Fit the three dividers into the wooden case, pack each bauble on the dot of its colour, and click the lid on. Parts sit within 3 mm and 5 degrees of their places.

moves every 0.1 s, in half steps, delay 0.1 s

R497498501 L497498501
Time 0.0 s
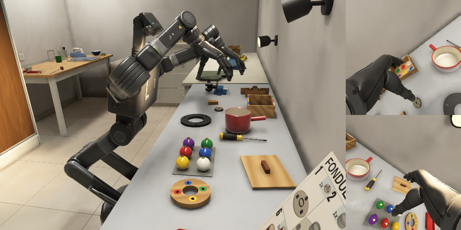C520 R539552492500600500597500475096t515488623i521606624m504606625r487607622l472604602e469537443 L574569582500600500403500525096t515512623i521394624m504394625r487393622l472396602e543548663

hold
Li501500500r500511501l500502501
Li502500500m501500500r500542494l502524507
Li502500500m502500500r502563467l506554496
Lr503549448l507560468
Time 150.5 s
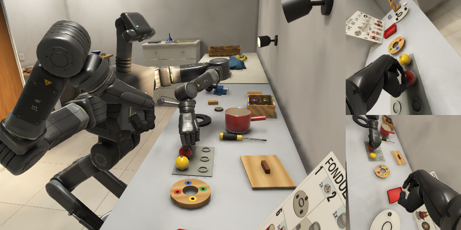C520 R481555371500600500585500553001t518534607i519559608m507543574r490540566l478539560e414560378 L509617474500600500499500600001t518466607i519444609m507457574r490460566l479461559e556560562

hold
L498494504t501496499i501504499m500500497r500500497l501500497
L498488504t500498499i500503499m500500497r500500497
L499480502m500500497l500499498e498480499
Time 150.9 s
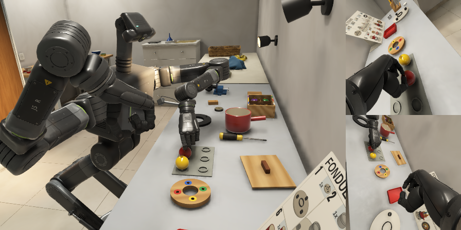C520 R481555371500600500585500553001t518534607i519559608m507543574r490540566l478539560e414560378 L509617474500600500499500600000t518466606i519444608m507457571r490460563l479461556e556559562

L499476502r500499498
L499468502
L499456502r500499500
L499438502
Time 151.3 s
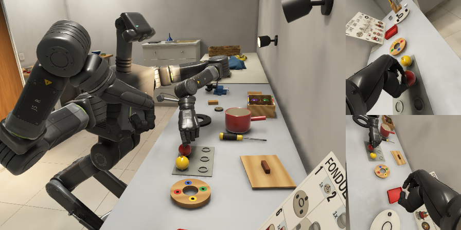C520 R481555371500600500585500553001t518534607i519559608m507543574r490540566l478539560e414560378 L509613474500600500499500600000t518466606i519445608m507457568r490459560l478460554e556556563

L501416503
L509404509500496500500e486438520
L523396520500488500500
L543414534500478500500
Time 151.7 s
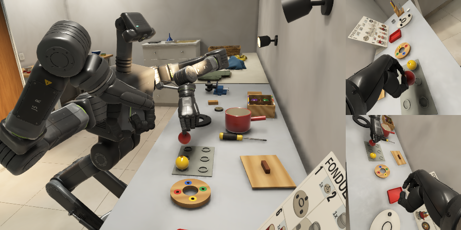C520 R481555371500600500585500553001t518534607i519559608m507543574r490540566l478539560e414560378 L510599474500600500499500600000t518466606i519445608m507457568r490459560l478460554e554547565

L565444549500470500500
L580474559502464501500
L586490562502460501500
L584498561500458500500e480506573
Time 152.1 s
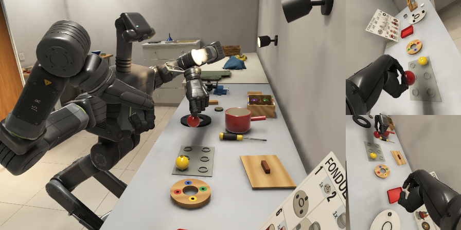C520 R481555371500600500585500553001t518534607i519559608m507543574r490540566l478539560e414560378 L521586482500600500480500598000t518466606i519445608m507457568r490459560l478460554e551542578

L582500560500458500500e478506572
L581498562501460498500
L580498563501460498500
L579498563501460498500
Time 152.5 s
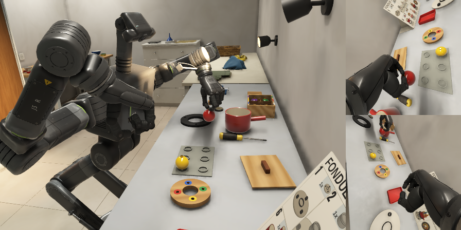C520 R481555371500600500585500553001t518534607i519559608m507543574r490540566l478539560e414560378 L540586495500600500451500587000t518466606i519445608m507457568r490459560l478460554e546544595

L579498563500458500500
L576498564500460500500
L574498563500460500500e478510541
L573500564501460498500e478506536
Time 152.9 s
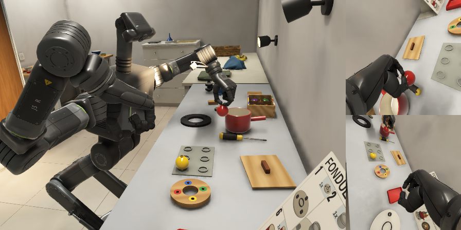C520 R481555371500600500585500553001t518534607i519559608m507543574r490540566l478539560e414560378 L553586505499600500432500573000t518466606i519445608m507457568r490459560l478460554e543547603

L571498565501458498500
L569498565501460498500
L566498565500460500500
L566500565500460500500
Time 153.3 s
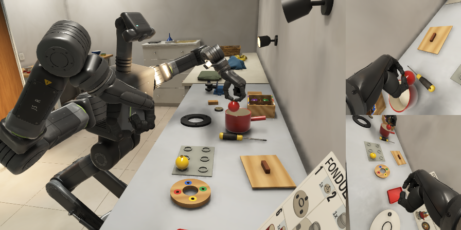C520 R481555371500600500585500553001t518534607i519559608m507543574r490540566l478539560e414560378 L569586519500600500413500549000t518466606i519445608m507457568r490459560l478460554e538549610

L565498567500458500500
L563498566501458498500
L561498567501458498500e488500510
L559498566500460500500e491498509
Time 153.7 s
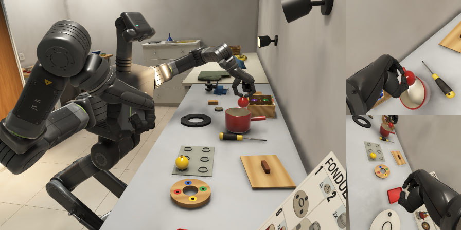C520 R481555371500600500585500553001t518534607i519559608m507543574r490540566l478539560e414560378 L580586530500600500404500527000t518466606i519445608m507457568r490459560l478460554e536551613

L559496566500460500500
L556498567500460500500
L554500566501460498500
L552498567501460498500
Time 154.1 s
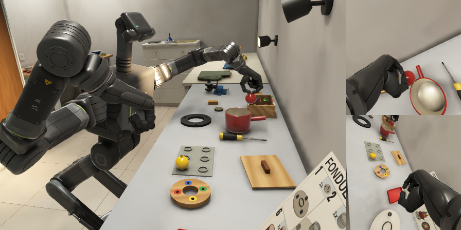C520 R481555371500600500585500553001t518534607i519559608m507543574r490540566l478539560e414560378 L592586542499600499400499500000t518466606i519445608m507457568r490459560l478460554e535551615

L550498567503460499500
L549498568502460501500e504498497
L549498568500458500500e504496495
L546498569501460498500e504496495
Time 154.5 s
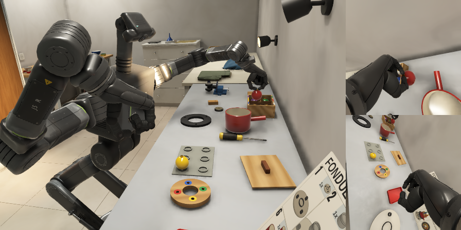C520 R481555371500600500585500553001t518534607i519559608m507543574r490540566l478539560e414560379 L603587557499600500405499470000t518466606i519445608m507457568r490459560l478460554e535552614

L544498570501460498500e508498493
L544498570500460500500e509498491
L542498569500458500500e509496486
L539498570501460498500e511494486
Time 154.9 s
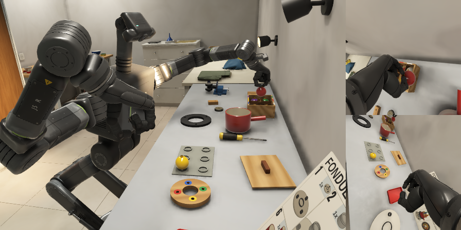C520 R481555371500600500585500553001t518534607i519559608m507543574r490540566l478539560e414560378 L612587570499600500417499445000t518466606i519445608m507457568r490459560l478460554e537551612

L538498572501460498500
L538498572501460498500
L537498569500458500500
L536506568500460500500
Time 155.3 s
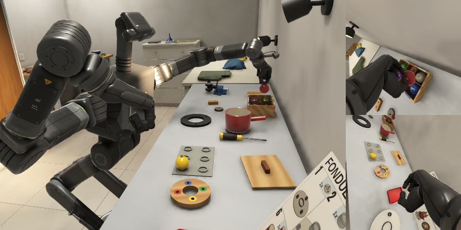C520 R481555371500600500585500553001t518534607i519559608m507543574r490540566l478539560e414560379 L619587582500600500432500427000t518466606i519445608m507457568r490459560l478460554e538551610

L533520565502462501500
L526536552503470499500
L516546532501482498500
L505542513
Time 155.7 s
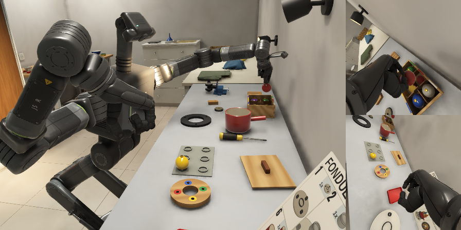C520 R481555371500600500585500553001t518534607i519559608m507543574r490540566l478539560e414560379 L627592595499600500454500411000t518466606i519445608m507457568r490459560l478460554e543553605

L500524504
hold
hold
Lt501498499
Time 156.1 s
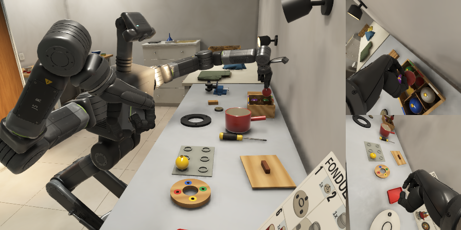C520 R481554371500600500585500553001t518534607i519559608m507543574r490540566l478539560e414560379 L627596596500600500455500411000t518466606i519445608m507457568r490459560l478460554e543554605

hold
hold
hold
L498496499
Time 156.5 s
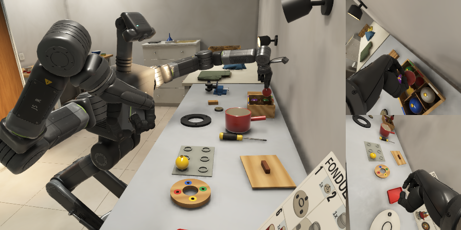C520 R481555371500600500585500553001t518534607i519559608m507543574r490540566l478539560e414560379 L627596596500600500455500411000t518466606i519445608m507457568r490459560l478460554e543554605

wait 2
L497498501
hold
L497500501
L498514504e503498499
L500530504499500502500
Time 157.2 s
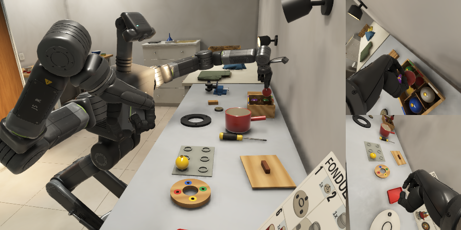C520 R481555371500600500585500553001t518534607i519559608m507543574r490540566l478539560e414560379 L627597596500600500455500411000t518466606i519445608m507457568r490459560l478460554e542554605

L500534504
L501532503
L499542502
L497556501
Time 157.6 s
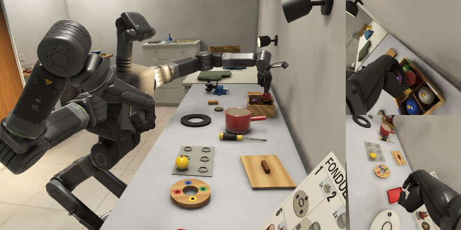C520 R481555371500600500585500553001t518534607i519559608m507543574r490540566l478539560e414560378 L627603596499600500455499411000t518466606i519445608m507457568r490459560l478460554e543556605

L497560501
L499550502
L499536502
L499522502
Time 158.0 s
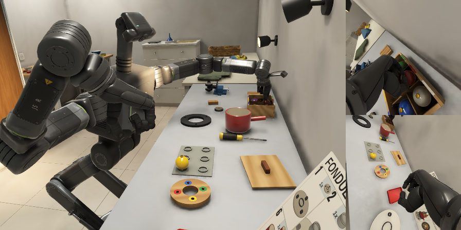C520 R481555371500600500585500553001t518534607i519559608m507543574r490540566l478539560e414560378 L627615596499600500455499411000t518466606i519445608m507457568r490459560l478460554e543561606

L497512501
hold
L498502499
hold
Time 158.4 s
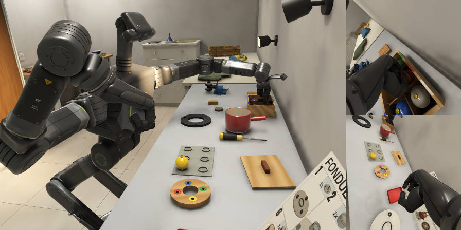C520 R481555371500600500585500553001t518534607i519559608m507543574r490540566l478539560e414560378 L627617596499600500455499411000t518466606i519445608m507457568r490459560l478460554e543561606

hold
L499498502
Lt500499500i501503498
Li501501499
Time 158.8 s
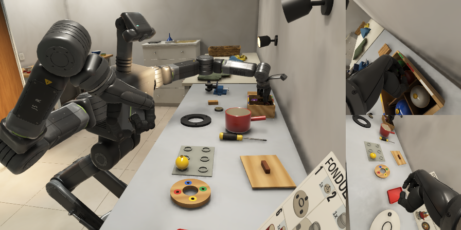C520 R481555371500600500585500553001t518534607i519559608m507543574r490540566l478539560e414560378 L627617596499600500455499411000t518466606i519445608m507457568r490459560l478460554e543561606

Lt500500499i500500501
Lt500501500i499499501
Lt500502500i499498500
Lt500503500i499497499
